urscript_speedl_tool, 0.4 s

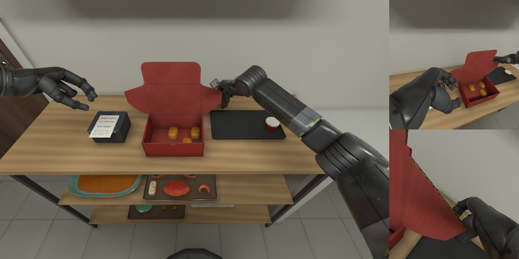R 114 463 580, -12 99 12, -14 -14 98, 29, tips 15 25 124, 24 69 125, 6 69 124, -9 40 59, -21 40 54. L -274 281 357, 64 77 0, 0 0 -100, 26, tips 15 -26 124, 23 -67 125, 6 -67 125, -10 -40 66, -21 -39 59. Base. Head 0 46. Camera 555, 0 74 68, 100 0 0

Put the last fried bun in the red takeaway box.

speedl(in_tool([0.002, 0.001, -0.011, 0.00, 0.00, 0.00]), a=5) # right
rq_move(219) # right
set_thumb([0.000, 0.000, 0.000]) # right
set_index([-0.001, -0.003, -0.001]) # right
set_middle([0.000, 0.000, 0.000]) # right
set_ring([-0.002, 0.004, -0.003]) # right
set_little([-0.002, 0.003, -0.005]) # right
speedl(in_tool([0.000, 0.000, 0.000, 0.00, 0.00, 0.00]), a=5) # left
rq_move(185) # left
set_thumb([0.000, 0.000, 0.000]) # left
set_index([0.000, 0.000, 0.000]) # left
set_middle([0.000, 0.000, 0.000]) # left
set_ring([0.000, 0.000, 0.000]) # left
set_little([0.000, 0.000, 0.000]) # left
set_base([0.000, 0.000, 0.000])
set_head([0.00, 0.00])
